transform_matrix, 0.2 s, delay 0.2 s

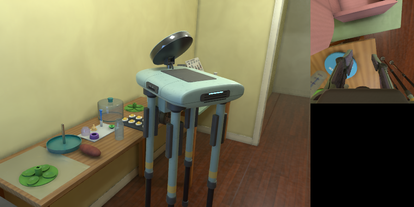R 724 -473 87, 0 0 -100, -94 -34 0, 52. Base. Camera -1044 748 755, 83 -46 -33, -48 -88 3
matrix: 0.336 -0.942 0.003 0.724 -0.942 -0.336 0.000 -0.473 0.001 -0.002 -1.000 0.087; gripper: 0.052
base: 0.000 0.000 0.000

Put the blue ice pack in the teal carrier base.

matrix: 0.319 -0.948 0.002 0.730 -0.948 -0.319 -0.002 -0.462 0.002 -0.002 -1.000 0.097
base: 0.000 0.000 0.001
